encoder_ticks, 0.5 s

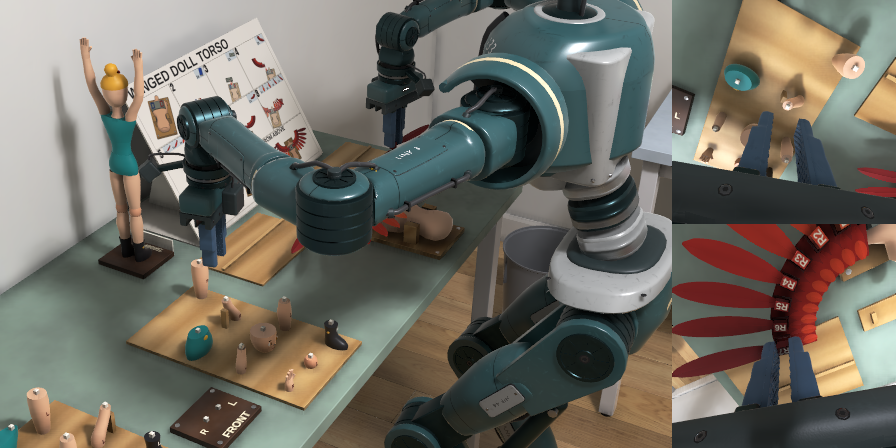R joints 87 44 -95 121 85 -86 -90, 371 -145 103, 0 -1 -100, 22 97 -1, 11. L joints 90 80 -91 109 -90 89 -138, 396 399 139, 0 0 -100, 21 -98 0, 22. Torso joints 314. Base. Camera -351 1396 909, 41 -76 -50, -88 -48 1
3043,2552,970,3429,3014,1073,1028,11,3078,2956,1013,3293,1024,3064,476,22,314,0,0,2048

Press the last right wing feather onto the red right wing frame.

3035,2557,967,3424,3007,1083,1013,5,3078,2956,1013,3293,1024,3064,476,22,314,0,0,2048
